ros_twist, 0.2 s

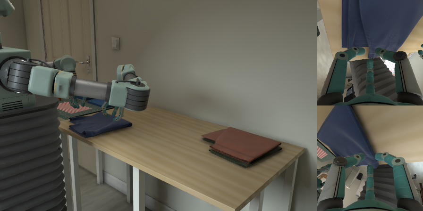R 469 -121 100, -2 42 -90, -86 -47 -20, 29, tips 0 -22 147, 19 11 147, -20 11 147. L 458 155 100, -4 -41 -91, 66 -70 28, 29, tips 0 22 146, 20 -12 147, -19 -11 146. Base. Camera -354 -1181 519, 71 65 -27, 68 -73 1

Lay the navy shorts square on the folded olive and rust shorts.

right_twist: {linear: {x: 0.066, y: 0.041, z: -0.002}, angular: {x: -0.33, y: 0.19, z: -0.49}}
right_gripper: {position: 0.029}
right_thumb: {thumb_x: 0.000, thumb_y: 0.000, thumb_z: 0.000}
right_index: {index_x: 0.000, index_y: 0.000, index_z: 0.000}
right_middle: {middle_x: 0.000, middle_y: 0.000, middle_z: 0.000}
left_twist: {linear: {x: 0.070, y: -0.006, z: 0.000}, angular: {x: 0.35, y: 0.12, z: 0.43}}
left_gripper: {position: 0.029}
left_thumb: {thumb_x: 0.000, thumb_y: 0.000, thumb_z: 0.000}
left_index: {index_x: 0.000, index_y: 0.000, index_z: 0.000}
left_middle: {middle_x: 0.000, middle_y: 0.000, middle_z: 0.000}
cmd_vel: {linear: {x: 0.000, y: 0.000}, angular: {z: 0.00}}
